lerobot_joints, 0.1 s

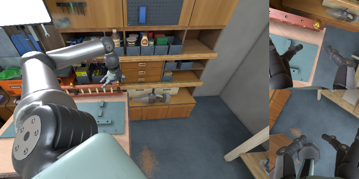R joints 112 46 -113 125 -71 -16 -102, 534 -204 219, 43 -1 -90, -2 -100 0, 40, tips 0 -30 145, 23 102 129, 0 28 147, -23 103 129. L joints 124 91 -122 103 -83 -19 -108, 441 620 191, 21 28 -94, 87 -48 6, 59, tips 0 39 144, 23 -102 130, 0 -37 146, -23 -99 132. Torso joints 926. Base. Head 48 42. Camera 111 64 699, 49 55 -67, 74 -67 0
{"right_j1.pos": 112.4, "right_j2.pos": 45.7, "right_j3.pos": -112.7, "right_j4.pos": 125.4, "right_j5.pos": -71.0, "right_j6.pos": -15.9, "right_j7.pos": -101.8, "right_grip.pos": 32, "right_thumb_x.pos": 0.0, "right_thumb_y.pos": -29.7, "right_thumb_z.pos": 144.9, "right_index_x.pos": 23.0, "right_index_y.pos": 102.5, "right_index_z.pos": 129.1, "right_middle_x.pos": 0.0, "right_middle_y.pos": 28.2, "right_middle_z.pos": 146.6, "right_ring_x.pos": -23.0, "right_ring_y.pos": 102.6, "right_ring_z.pos": 129.1, "left_j1.pos": 124.1, "left_j2.pos": 91.5, "left_j3.pos": -121.9, "left_j4.pos": 103.4, "left_j5.pos": -83.1, "left_j6.pos": -19.1, "left_j7.pos": -107.8, "left_grip.pos": 47, "left_thumb_x.pos": 0.0, "left_thumb_y.pos": 38.9, "left_thumb_z.pos": 144.5, "left_index_x.pos": 23.0, "left_index_y.pos": -101.9, "left_index_z.pos": 129.9, "left_middle_x.pos": 0.0, "left_middle_y.pos": -37.5, "left_middle_z.pos": 146.3, "left_ring_x.pos": -23.0, "left_ring_y.pos": -99.4, "left_ring_z.pos": 132.2, "t1.pos": 925.7, "forward.pos": 0.0, "left.pos": 0.0, "turn_left.pos": 0.0, "pan.pos": 48.0, "tilt.pos": 42.1}

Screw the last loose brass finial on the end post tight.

{"right_j1.pos": 112.5, "right_j2.pos": 45.8, "right_j3.pos": -112.7, "right_j4.pos": 125.6, "right_j5.pos": -71.0, "right_j6.pos": -16.0, "right_j7.pos": -101.6, "right_grip.pos": 32, "right_thumb_x.pos": 0.0, "right_thumb_y.pos": -29.3, "right_thumb_z.pos": 144.9, "right_index_x.pos": 23.0, "right_index_y.pos": 102.5, "right_index_z.pos": 129.0, "right_middle_x.pos": 0.0, "right_middle_y.pos": 28.9, "right_middle_z.pos": 146.5, "right_ring_x.pos": -23.0, "right_ring_y.pos": 103.0, "right_ring_z.pos": 129.4, "left_j1.pos": 123.6, "left_j2.pos": 95.4, "left_j3.pos": -120.8, "left_j4.pos": 113.3, "left_j5.pos": -84.3, "left_j6.pos": -26.3, "left_j7.pos": -97.5, "left_grip.pos": 47, "left_thumb_x.pos": 0.0, "left_thumb_y.pos": 39.3, "left_thumb_z.pos": 144.3, "left_index_x.pos": 23.0, "left_index_y.pos": -102.4, "left_index_z.pos": 129.6, "left_middle_x.pos": 0.0, "left_middle_y.pos": -37.2, "left_middle_z.pos": 146.2, "left_ring_x.pos": -23.0, "left_ring_y.pos": -102.0, "left_ring_z.pos": 129.9, "t1.pos": 925.7, "forward.pos": 0.0, "left.pos": 0.0, "turn_left.pos": 0.0, "pan.pos": 48.0, "tilt.pos": 42.1}
